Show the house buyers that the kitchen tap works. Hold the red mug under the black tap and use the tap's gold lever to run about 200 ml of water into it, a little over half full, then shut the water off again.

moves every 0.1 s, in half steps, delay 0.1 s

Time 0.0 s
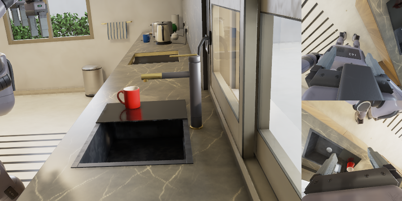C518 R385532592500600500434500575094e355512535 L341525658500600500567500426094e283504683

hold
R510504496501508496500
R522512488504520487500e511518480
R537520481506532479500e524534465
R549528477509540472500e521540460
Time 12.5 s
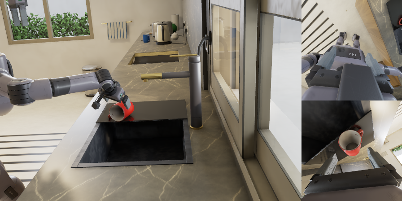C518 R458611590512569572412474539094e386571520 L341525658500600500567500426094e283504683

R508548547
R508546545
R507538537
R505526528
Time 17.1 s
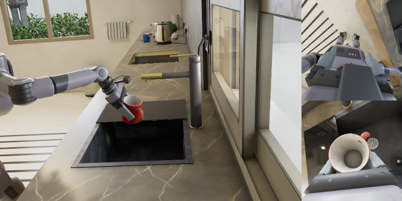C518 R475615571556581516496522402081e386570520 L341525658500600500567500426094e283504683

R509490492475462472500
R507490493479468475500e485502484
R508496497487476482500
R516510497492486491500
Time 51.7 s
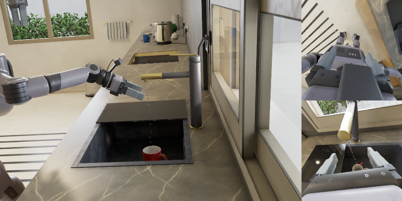C518 R486592569588547509511498401094e382569517 L341525658500600500567500426094e283504683

R512386500503512483500
R522390500503512481460
R547404500502512486460
R573424501501510492460
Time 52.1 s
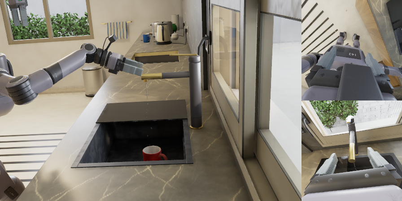C518 R488567569593536501502499400094e387569521 L341525658500600500567500426094e283504683

R596454501502508498500e564502578
R605482498502506498471e559494581 Le500498500
R603502498502504498500
R597514497
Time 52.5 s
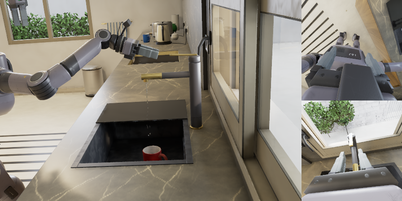C518 R507556569594533496496500400038e400570536 L341525658500600500567500426094e282504683

R579518498500502498500
R556518496
R530510497
hold
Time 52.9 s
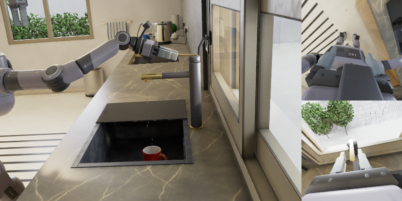C518 R524559568594533495494500400038e407568552 L341525658500600500567500426094e283504683

hold
R500502498500500500462
R500502500
hold
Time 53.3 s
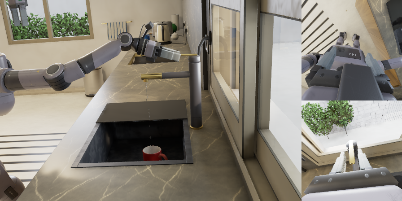C518 R525559568595532495494500400038e408568554 L341525658500600500567500426094e283504683

R500500500
hold
hold
hold
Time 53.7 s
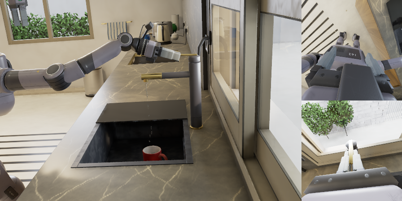C518 R525559568594532494494500400014e408568554 L341525658500600500567500426094e283504683

hold
hold
R502506500500500490500
R502510500499500480500
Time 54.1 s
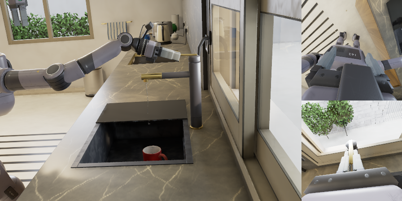C518 R525559568594532494494500400014e408568554 L341525658500600500567500426094e283504683

R502508500499500484500
hold
hold
R500506500
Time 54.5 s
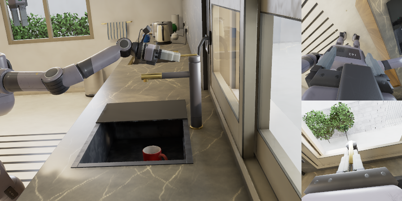C518 R525560568597523494494500400014e407571550 L341525658500600500567500426094e283504683

hold
hold
R500506500500500500540
R500506500500500500540
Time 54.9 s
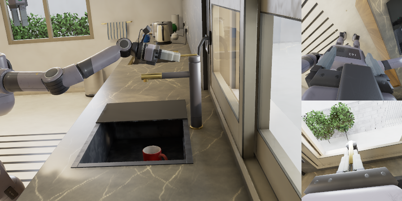C518 R525560568597523494494500400014e407571550 L341525658500600500567500426094e283504683

R500506500500500500540
R500506500500500500540
hold
hold
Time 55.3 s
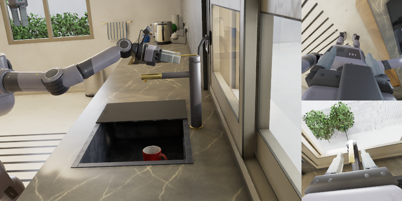C518 R525561568597524494494500400054e407571550 L341525658500600500567500426094e283504683

R496498501500500500540
R470492501
R438484503
R411474501
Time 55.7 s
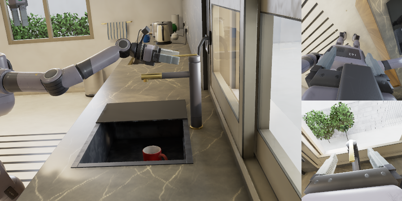C518 R522560568597523494494500400094e405571547 L341525658500600500567500426094e283504683

R397470504500498502500
R393470505
R397470504501500504500
R415474501501500504500
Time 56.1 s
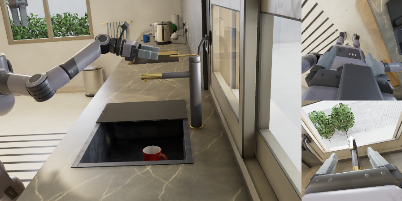C518 R502555569597524495494500400094e396571531 L341525658500600500567500426094e283504683

R437478501501500504500
R465490500
hold
R500500500
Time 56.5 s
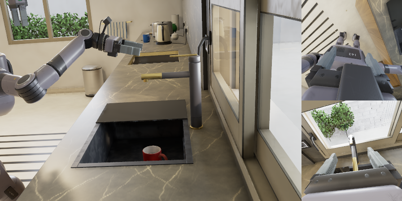C518 R488550569597526494494500400094e391570525 L341525658500600500567500426094e283504683

hold
hold
hold
hold
